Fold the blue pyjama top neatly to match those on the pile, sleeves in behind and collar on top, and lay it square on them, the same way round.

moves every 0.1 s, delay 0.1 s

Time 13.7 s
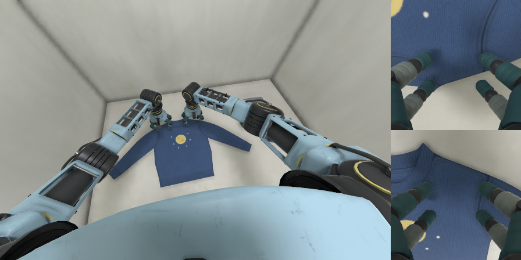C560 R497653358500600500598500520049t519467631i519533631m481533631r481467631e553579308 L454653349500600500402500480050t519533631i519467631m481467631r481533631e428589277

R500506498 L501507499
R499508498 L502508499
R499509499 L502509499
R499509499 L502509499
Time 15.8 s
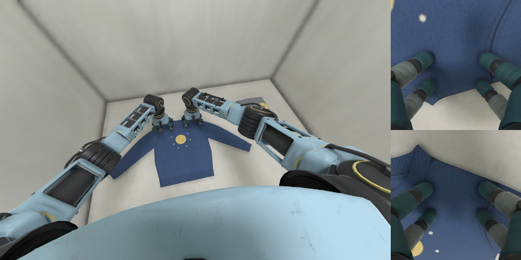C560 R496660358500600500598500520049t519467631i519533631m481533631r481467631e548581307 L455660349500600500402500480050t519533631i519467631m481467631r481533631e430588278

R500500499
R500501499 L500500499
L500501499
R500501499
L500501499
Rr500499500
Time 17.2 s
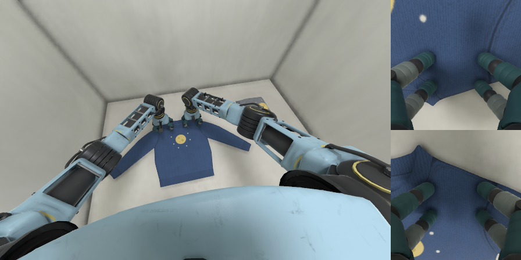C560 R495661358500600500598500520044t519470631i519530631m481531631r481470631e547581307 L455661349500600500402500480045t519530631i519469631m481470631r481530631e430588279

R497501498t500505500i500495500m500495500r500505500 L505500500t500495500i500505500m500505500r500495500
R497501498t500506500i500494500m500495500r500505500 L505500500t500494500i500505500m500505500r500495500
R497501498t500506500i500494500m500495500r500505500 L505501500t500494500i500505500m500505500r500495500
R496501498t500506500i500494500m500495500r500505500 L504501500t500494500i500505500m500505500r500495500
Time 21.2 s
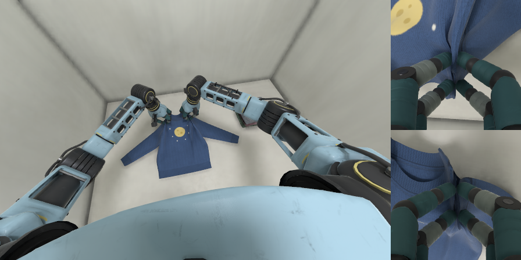C560 R490640357478597507589518541000t519493630i519509631m481509632r481493631e564578309 L460640351518597515402517503000t519506632i519490631m481491632r481507632e418589273

L500499499500501500500
hold
hold
hold
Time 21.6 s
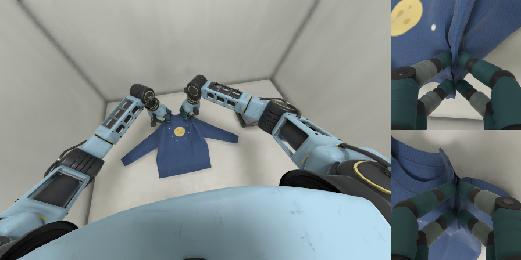C560 R490639357478597506589518542000t519493630i519509631m481509632r481493631e565578309 L460639351518597515402518504000t519506632i519490631m481491632r481507632e418589273

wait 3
R500499499500499501500 L500498499
R500498499 L500497499501501499500
R501496499501498502500 L500495499502502498500
R501493499502497503500 L500493499503504498500t499467476
R501490499503495504500 L499491499504505497500
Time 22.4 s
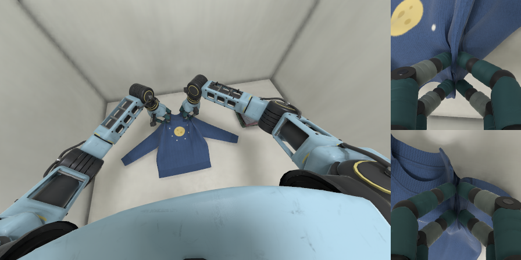C560 R490639357476597506588519543000t519493630i519509631m481509631r481493631e565578309 L460639351519597515402519505000t519506632i519490631m481491632r481507632e418589273

R501487499503493506500 L499488499505506496500
R502485500504492507500 L499485499506508495500
R501482500504490508500 L499482499507510494500r500457461
R502480500505489510500e518495499 L499479499509511494500
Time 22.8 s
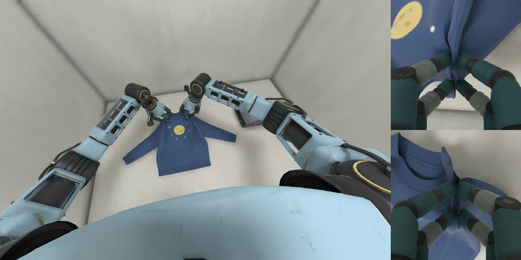C560 R490635358470595508584522550000t519493630i519509631m481509631r481493631e569578308 L460635351524595519403522513000t519506632i519490632m481491632r481507632e415589271

R502478500506487511500 L499478499510513493500
R502476500507486512500 L498476500511514492500
R502475500508486512500 L498475500512515492500
R502475500508485513500m500456462 L498475500512515491500
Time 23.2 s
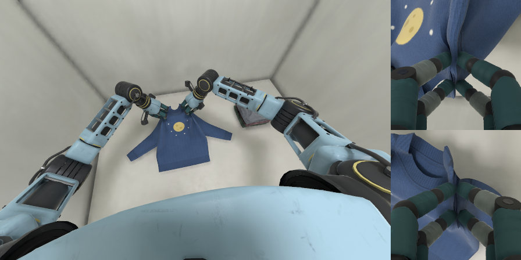C560 R490628358458590509573528562000t519493630i519509631m481509631r481493631e576576308 L460628351535590525408527529000t519506631i519490632m481491632r481507632e410589268

R502475500508485513500 L498475499513515491500
R502475501508485513500 L498475499513515491500
R501475500508485513500 L498475500513515492500
R502475501508485513500 L498475500513515492500
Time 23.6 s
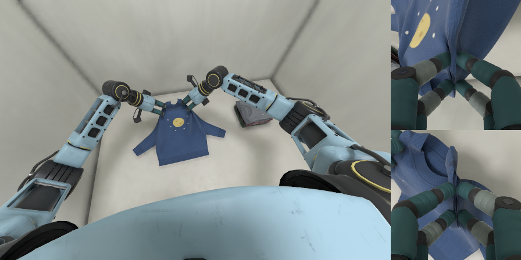C560 R491619358444582509557531576000t519493630i519509631m481509631r481493631e582576305 L460619352548582530418531548000t519506631i519490632m481491632r481507631e406589265

R501475501508485513500 L498476500513515491500
R502476501508485513500 L498476500512515491500
R501476501508485513500 L498476500512514491500
R501476501508486513500 L498475501512514491500e502501500
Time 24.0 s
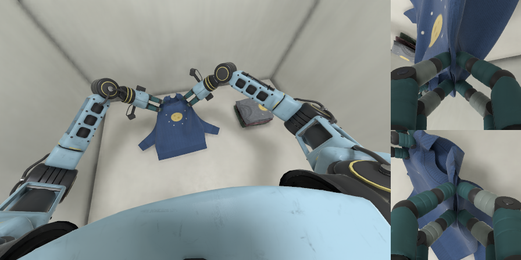C560 R491610359429571505535529589000t519493630i519509631m481509631r481493631e585576304 L459610352563571532433529568000t520506631i519490632m481491632r481507631e403588263

R501476501507487514500 L499475500512513490500r500458462
R502475501507488514500 L499475500512513490500
R501475500507488514500 L499476500512512490500m500545460
R501475500507488513500 L499476501511511490500
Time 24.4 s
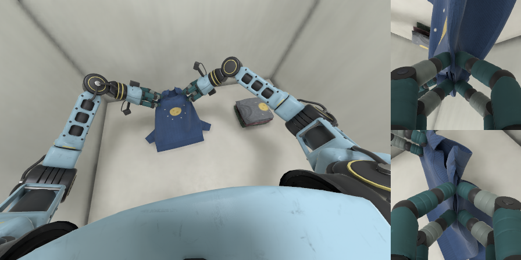C560 R491603360420560500519526595000t519493630i519509631m481508631r481493631e586577303 L459602353574560531445526580000t520505631i519489632m481491632r481506631e404588263

R500476500506489513500 L499475501511511490500
R501476501506490513500 L498475500511510490500
R501476501505491514500 L498476500511509490500i500546461
R501476501505492514500 L499476500510508490500
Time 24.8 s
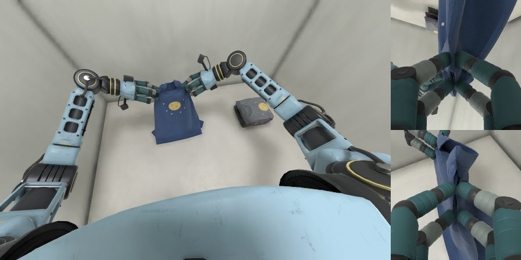C560 R491594360412548493503521598000t519493630i519509631m481508631r481493631e585578303 L459594353584547527459521589000t520505631i519489632m481490632r481506631e405588264

R500475500505492513500 L499476500509508490500
R500476501504493513500 L500475500509507490500
R500475501504494513500 L499475500509506490500
R500475500504495512500 L500476500509505490500
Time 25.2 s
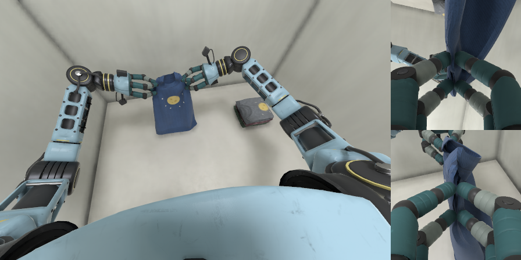C560 R491586361407534487491515599000t519493630i519509631m481508631r481493631e582579303 L458586354591534524470515594000t520505631i519489632m481490632r481506631e406587266

R500476500504496512500 L500476500508504490500
R500475500503496511500e494498504 L500475500507504491500
R500476500503496511500 L500475500507503491500
R501475500503497511500 L500475500507503492500r500459463
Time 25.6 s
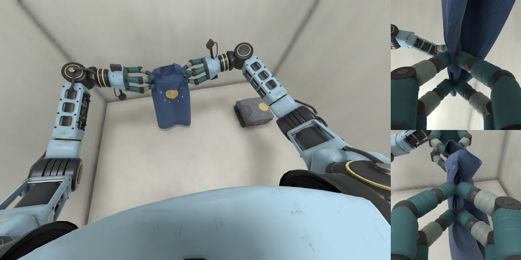C560 R491576361404520482484508598000t519493630i519509631m481508631r481493631e580579304 L458576354596520521477508597000t520505631i519489632m481490633r481506631e408587269

R500476500503498510500 L500476500507502492500
R500478499502499509500 L499478500506501493500
R500480499502499508500 L500480499505501494500
R500482499501499506500 L500482499504501495500
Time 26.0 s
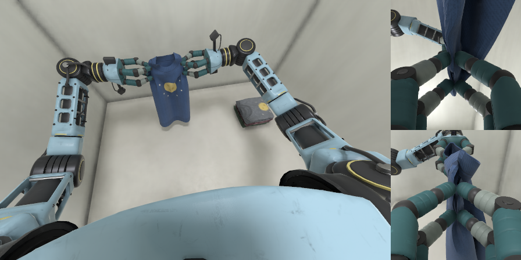C560 R491569361403511481481504598000t519493630i519509631m481508631r481493631e578579305 L458569354597511520479504598000t520505631i519489632m481490633r481506630e409586270

R500484499501499505500 L500484499503501496500
R500487499501500504500 L500487500503500497500
R500490499501500503500 L500490499502500497500
R500493499501500502500 L500492499
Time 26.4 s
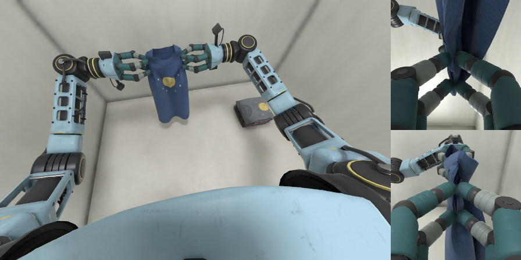C560 R491563362402505480480501598000t519493630i519508631m481508631r481493631e577579305 L458563355598506520480501598000t520505631i519489632m481490633r481506630e410585271

R500495499
hold
R500498498
L501499498501500500500
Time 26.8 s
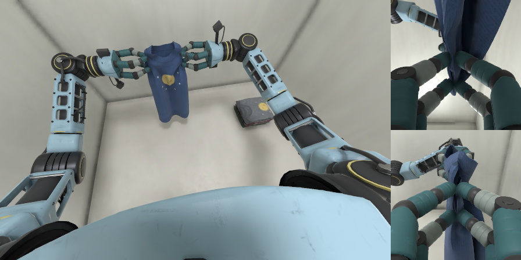C560 R491562362402504480480500598000t519493630i519508631m481508631r481493631e577579306 L458561355598504520480500598000t520505631i519489632m481490633r481506630e410585272

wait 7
R501499499
L499499498
R503499499 L498499498
R503499499 L497499498
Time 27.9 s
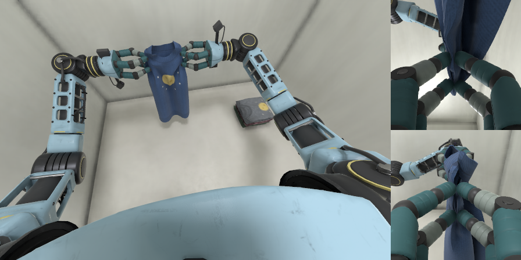C560 R491562362402504480480500598000t519493630i519508631m481508631r481493631e577579306 L458561355598504520480500598000t520505631i519489632m481490633r481506630e410585271

R504499499 L496499498
R504499499 L496499498
R505499499 L496499498
R505499499 L496500497
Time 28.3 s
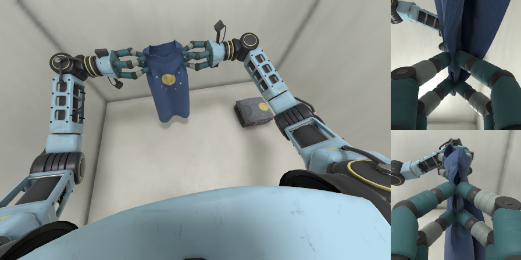C560 R492562362402504480480500598000t519493630i519508631m481508631r481493631e578579305 L457561355598504520480500598000t520505631i519489632m481490633r481506630e409585271

hold
R503499499 L498500498
L499499498
hold
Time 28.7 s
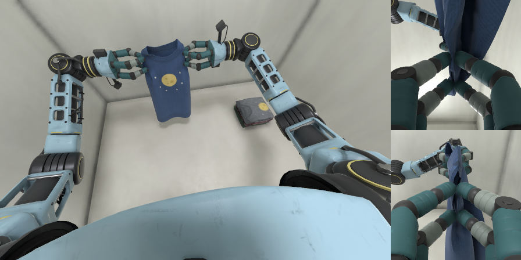C560 R493562362402504480480500598000t519493630i519508631m481508631r481493631e578579305 L456561354598504520480500598000t520505631i519489632m481490633r481506630e409585271

hold
hold
hold
hold
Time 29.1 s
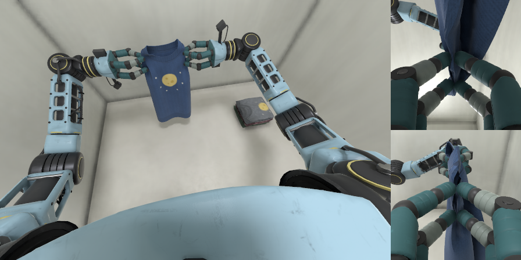C560 R493561362402504480480500598000t519493630i519508631m481508631r481493631e578579305 L456561354598504520480500598000t520505631i519489632m481490633r481505630e409585271

hold
hold
hold
hold
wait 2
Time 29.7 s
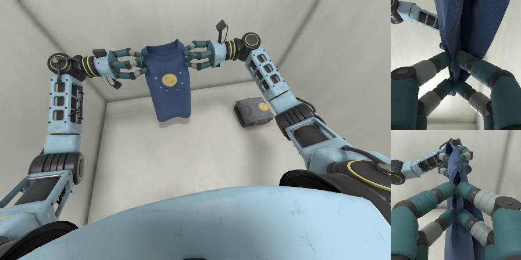C560 R493561362402504480480500598000t519493630i519508631m481508631r481493631e578579305 L456561354598504520480500598000t520505631i519489632m481490633r481506630e409585271

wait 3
R500500499500500501500 L500500499
R500501499 L500501499500500499500
R500503500500500502500 L500502500500500498500
R500504500500500503500 L500504501501500497500e507502502
R500506501500500504500 L500506501501500496500e508503502
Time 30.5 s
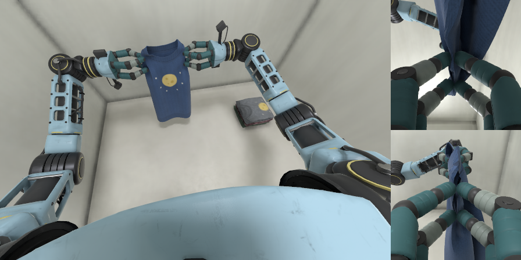C560 R493562362402503480480500598000t519493630i519508631m481508631r481493631e578579305 L456562355598503520480500598000t520505631i519489632m481490633r481506630e409585271

R499507501499500504500 L500507502501500496500e508503502
R499508502499500505500 L500507502501500496500e507503502
R499507502499500505500 L500507502501500496500
R499508502499500505500 L499507502502500495500
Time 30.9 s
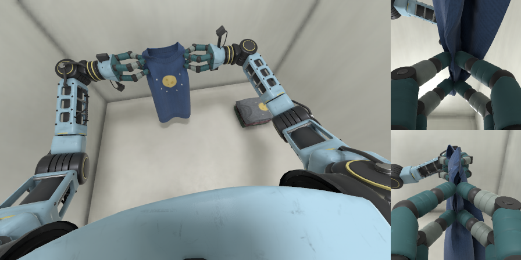C560 R493564363402498480480500598000t519493630i519508631m481508631r481493631e576581305 L456564356598498520480500598000t520505631i519489632m481490633r481505630e412587271

R499507502499500505500 L499508502501500495500
R499507501499500504500 L500507501501500495500
R499506501500500504500 L500506501501500496500
R500504500 L500504500
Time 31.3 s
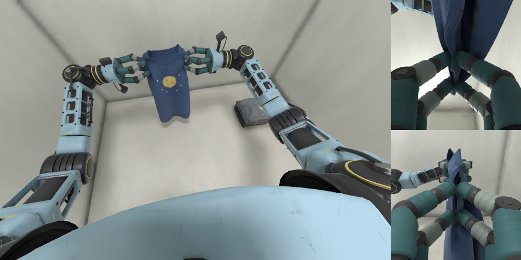C560 R492567365402492480480500598000t519493630i519508631m481508631r481493631e574582304 L456567357598492520480500598000t520505631i519489632m481490633r481505630e414588272

R500502500500500502500 L500503500
hold
hold
hold
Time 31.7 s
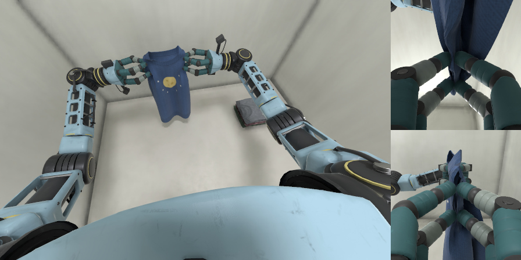C560 R492568365403490480480500598000t519493630i519508631m481508631r481493631e572583304 L456568357598490520480500598000t520505631i519489632m481490633r481505630e414588272

hold
hold
R501499498
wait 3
R501500497 L500500497
R501502495 L500502495
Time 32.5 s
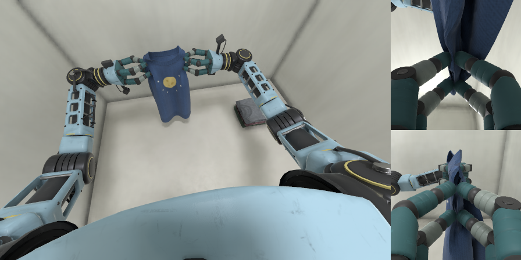C560 R492568365403490480480500598000t519493630i519508631m481508631r481493631e572583304 L456568357598490520480500598000t520505631i519489632m481490633r481505630e414588272

R502504492501500499500 L501504492
R503507490501500498500 L501507490500500502500
R504510486502500496500 L501510486500500504500
R505513484503500495500 L502513483500500506500
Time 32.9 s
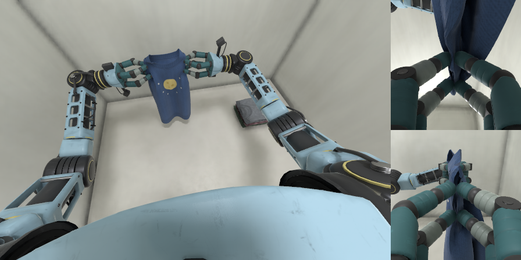C560 R493570363402491480480500598000t519493630i519508631m481508631r481493631e574584303 L456570355598491520480500598000t520505631i519489632m481490633r481505630e414589270

R506517480503500494500 L503517479501500506500
R507520476503499496500e517507486 L503520476502500506500
R507524473504499498500 L504523473503500504500
R507526471504499499500 L505525470504500503500
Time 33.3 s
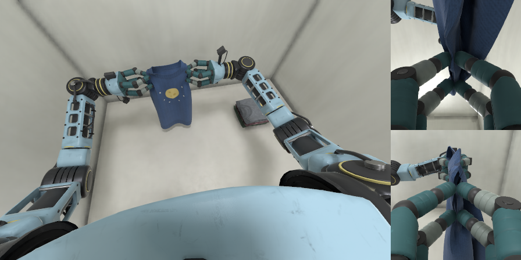C560 R494576357402498481481498598000t519493630i519508631m481508631r481493631e579587298 L457576349598498521479498598000t520505631i519489632m481490633r481505630e412593264

R507528469505500500500 L506527469504501502500
R507528469505500500500 L506528469505501501500
R506528468505499500500 L506529469505501501500
R507528469506499500500 L506529468505501502500e506515470
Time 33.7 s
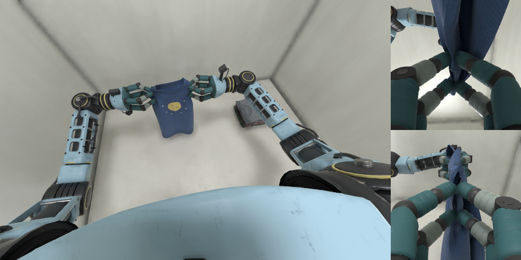C560 R497587346402500481481492598000t520493630i519508631m481508631r481493631e586593288 L459587338598499521479492598000t520505631i519489632m481490633r481505630e411601251

R507528469506499501500 L505529468506501502500
R507528469506499501500 L506528469506501502500
R507528469507499500500 L506528469506500502500
R506528469507499500500 L506528469506500503500
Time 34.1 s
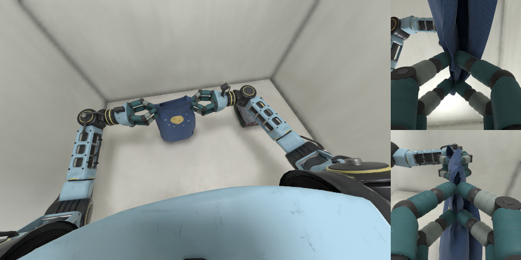C560 R499596337402500480481486597000t520493630i519508631m481508631r481493631e589596281 L461596329598500520480486597000t520505631i519489632m481490633r481505630e413604243

R506528469507499500500 L506528469507501503500
R506528469507500500500 L506528469507501503500
R507528469508500500500 L506528469507501503500
R507528469508499500500e510501477 L506528469508501504500
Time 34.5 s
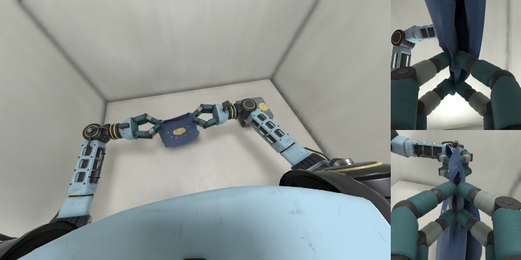C560 R501605327402502481481478596000t520493630i519508631m481508631r481493631e593598272 L463605319598502521480478596000t520505631i519489632m481490633r481505630e414606232

R507528469509499500500 L506528469508501504500
R506528469509499499500 L506528469508501504500
R506528469509499499500 L506528469508501504500
R506528469509499499500 L505528469508501504500
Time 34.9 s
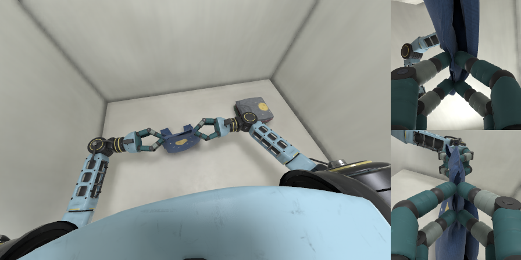C560 R503615317402504481480468593000t520493630i519508631m481508631r481493631e596599264 L465615309598504520482468593000t520505631i519489632m481490633r481505630e416607223

R506526471509499500500 L505526471508501504500
R506524473508499500500 L505524473507501504500e508499479
R505522477507499499500 L505521476506501503500
R505519479506499499500 L504519479506501503500
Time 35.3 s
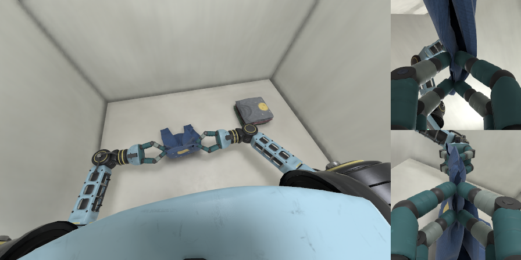C560 R505624307402506481480460589000t520493630i519508631m481508631r481493631e597599257 L467624300598507520484460590000t520505631i519489632m481490633r481505630e418607214

R504515483505499499500 L503515483505501503500
R503511486505499499500 L502512486504500502500
R502508490 L501508490503500501500
R501505493 L501505493502500501500
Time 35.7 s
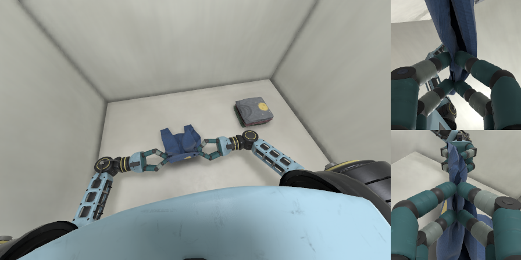C560 R506629302402508480479454586000t520493630i519508631m481508631r481493631e598599252 L468629294598508520485454588000t520505631i519489632m481490633r481505630e420606210

R501503496501500500500
L500501498
hold
hold
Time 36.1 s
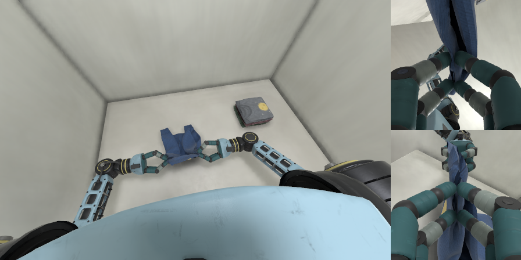C560 R506631301402509480479453586000t520493630i519508631m481508631r481493631e598599251 L468630293597509520486453587000t520505631i519489632m481490633r481505630e420606208

hold
hold
hold
R500500500
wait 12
R501500498501499500500 L500500498501500501500
R501501497503499500500 L500501496502501502500
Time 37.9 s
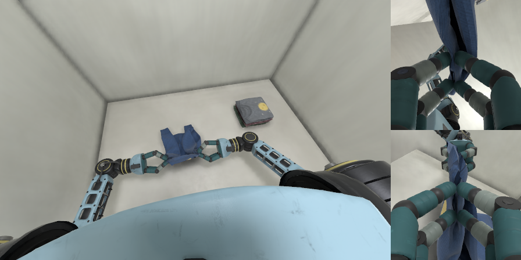C560 R506631301402509480479453586000t520493630i519508631m481508631r481493631e598599251 L468630293598509520486453587000t520505631i519489632m481490633r481505630e420606208

R502502493505499499500 L501503493504501503500
R502504490508499498500 L502504490506501504500
R503506486511499497500 L503506486509501506500
R503508483514498496500 L503507482511502508500
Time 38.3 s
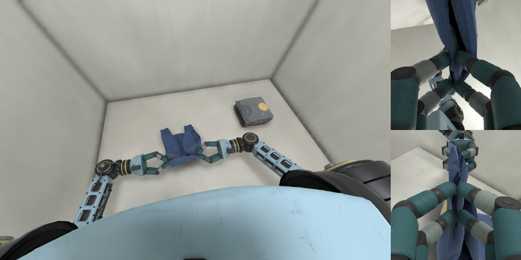C560 R506632299403511480477450583000t520493630i519508631m481508631r481493631e598599250 L468631291597511520488450586000t520505631i519489632m481490633r481505630e420605207

R504509480516498496500 L504510479514503511500
R505511478518497495500 L504511478515503512500
R505512477519496495500 L504512477516504512500
R505513477520495495500 L504513477516505512500r500460464
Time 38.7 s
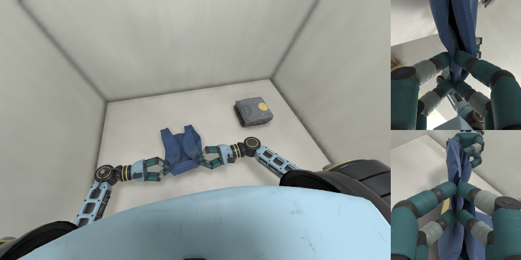C560 R507635293404519481473437573000t520493630i519508631m481508631r481493631e601596246 L470635286596519520496437578000t520505631i519489632m481490633r481505630e420603201

R504513478520495495500e510490490 L504513477516505513500
R504513479520494495500 L504513478516505513500
R504513479519494494500 L504514479516506513500e504491483
R504514479519493494500 L504514479516507512500
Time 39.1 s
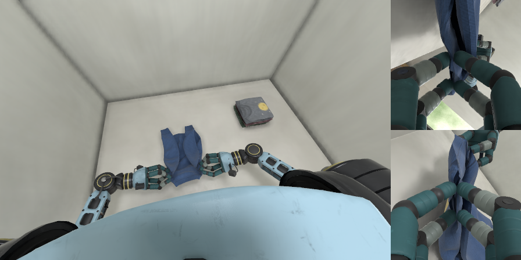C560 R509640286406529481466424555000t520493630i519508631m481508631r481494631e604593242 L471639278594529520510424564000t520505631i519489632m481490633r481505630e420600195

R504514479519493494500 L504514480516507512500
R504514480519493495500 L504514481515507512500
R504514481519492495500r500542462 L504515481515508513500
R504515482519492494500 L504515481515508513500
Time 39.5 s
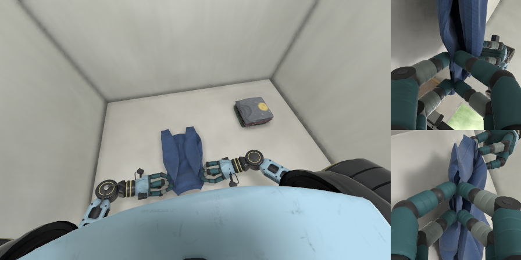C560 R510645279410539482457416534000t520493630i519508631m481508631r481494631e606590239 L473645271590539519526416548000t521505631i519489632m481490633r481505630e421597189

R504515482518491494500 L504515482515509513500
R503515482518491494500 L503515483514509512500
R503515484516491495500 L503515484513509511500
R503513486515492495500 L503513486511508510500
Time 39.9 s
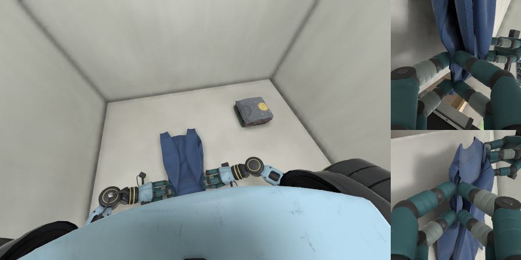C560 R511650273414549483449414511000t520493630i519508631m481508631r481494631e608588237 L474650265586549518542414530000t521505631i519489632m481490633r481504630e421593186

R502511489512493496500 L502511489509507509500
R502509492510494496500 L501509492508506507500
R502507494507496497500 L501506494506504505500
R501504496504497498500 L500504495504503504500
